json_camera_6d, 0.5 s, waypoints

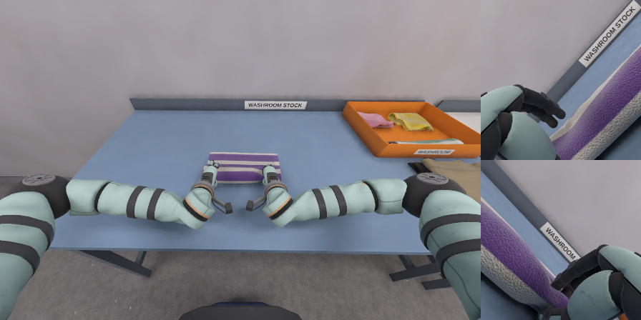R 93 62 592, 1 20 98, 2 -98 20, 16, tips 13 24 105, 18 52 106, 3 53 106. L -91 61 577, 1 20 98, -3 98 -20, 60, tips 12 -3 104, 18 -76 105, 3 -75 105. Base. Head 0 34. Camera 1297, 0 -69 -72
{"right": {"position": [0.093, 0.062, 0.592], "rotation": [-1.000, -0.022, 0.017, 0.025, -0.980, 0.199], "gripper": 0.016, "thumb": [0.013, 0.024, 0.105], "index": [0.018, 0.052, 0.106], "middle": [0.003, 0.053, 0.106]}, "left": {"position": [-0.091, 0.061, 0.577], "rotation": [1.000, 0.023, -0.016, -0.025, 0.980, -0.198], "gripper": 0.060, "thumb": [0.012, -0.003, 0.104], "index": [0.018, -0.076, 0.105], "middle": [0.003, -0.075, 0.105]}, "base": [0.000, 0.000, 0.000], "head": [0.000, 0.599]}

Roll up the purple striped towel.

{"right": {"position": [0.093, 0.062, 0.593], "rotation": [-1.000, -0.022, 0.017, 0.025, -0.979, 0.200], "gripper": 0.013, "thumb": [0.013, 0.026, 0.105], "index": [0.018, 0.050, 0.105], "middle": [0.003, 0.051, 0.105]}, "left": {"position": [-0.090, 0.065, 0.584], "rotation": [1.000, 0.023, -0.016, -0.026, 0.980, -0.200], "gripper": 0.047, "thumb": [0.013, -0.012, 0.105], "index": [0.017, -0.066, 0.105], "middle": [0.003, -0.067, 0.105]}, "base": [0.000, 0.000, 0.000], "head": [0.000, 0.597]}
